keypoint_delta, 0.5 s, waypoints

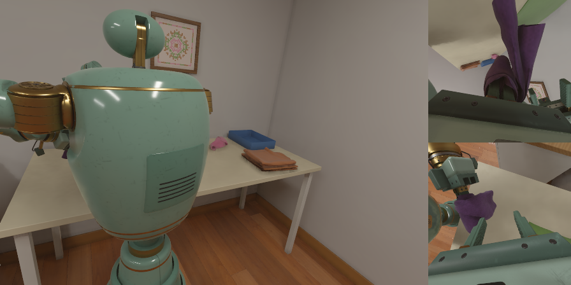R -557 254 921, -18 93 -33, -88 0 47, 60. L -495 320 850, 44 37 82, -61 -54 57, 4. Base. Camera 564, 3 31 95, 99 -11 0

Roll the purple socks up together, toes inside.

R500500500 L500500500503502497497497502 B500500500
